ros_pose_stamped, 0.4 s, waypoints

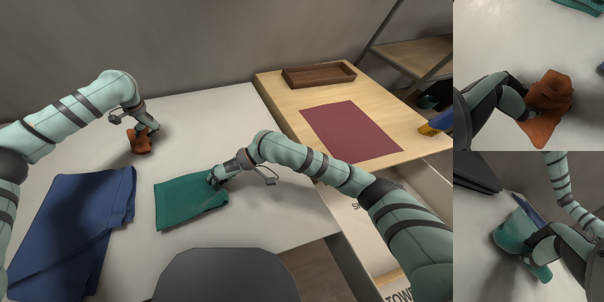R 378 30 780, -10 33 -94, -26 90 34, 5, tips 11 29 104, 19 46 106, 5 48 105. L 560 301 783, -14 54 -83, -21 80 56, 10, tips 13 -15 104, 17 -39 104, 3 -38 105. Base. Head 0 42. Camera 213 1 1232, 54 0 -84, 0 -100 0
right_pose: {position: {x: 0.3777, y: 0.0302, z: 0.7803}, orientation: {x: 0.137, y: -0.975, z: -0.172, w: 0.025}}
right_gripper: {position: 0.0053}
right_thumb: {thumb_x: 0.0111, thumb_y: 0.0289, thumb_z: 0.1035}
right_index: {index_x: 0.0187, index_y: 0.0456, index_z: 0.1056}
right_middle: {middle_x: 0.0053, middle_y: 0.0481, middle_z: 0.1054}
left_pose: {position: {x: 0.5599, y: 0.3009, z: 0.7833}, orientation: {x: 0.123, y: -0.949, z: -0.289, w: 0.038}}
left_gripper: {position: 0.0103}
left_thumb: {thumb_x: 0.0127, thumb_y: -0.0153, thumb_z: 0.1044}
left_index: {index_x: 0.0174, index_y: -0.0385, index_z: 0.1043}
left_middle: {middle_x: 0.0032, middle_y: -0.0378, middle_z: 0.1051}
base: {forward: 0.0000, left: 0.0000, turn_left: 0.000}
head: {pan: -0.001, tilt: 0.732}

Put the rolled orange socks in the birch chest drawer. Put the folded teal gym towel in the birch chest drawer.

right_pose: {position: {x: 0.3767, y: 0.0328, z: 0.7852}, orientation: {x: 0.137, y: -0.977, z: -0.161, w: 0.023}}
right_gripper: {position: 0.0000}
right_thumb: {thumb_x: 0.0164, thumb_y: 0.0563, thumb_z: 0.0910}
right_index: {index_x: 0.0155, index_y: 0.0240, index_z: 0.0945}
right_middle: {middle_x: 0.0045, middle_y: 0.0364, middle_z: 0.0998}
left_pose: {position: {x: 0.5600, y: 0.3012, z: 0.7910}, orientation: {x: 0.123, y: -0.949, z: -0.289, w: 0.038}}
left_gripper: {position: 0.0000}
left_thumb: {thumb_x: 0.0166, thumb_y: -0.0523, thumb_z: 0.0915}
left_index: {index_x: 0.0144, index_y: -0.0190, index_z: 0.0927}
left_middle: {middle_x: 0.0049, middle_y: -0.0275, middle_z: 0.0984}
base: {forward: 0.0000, left: -0.0001, turn_left: 0.000}
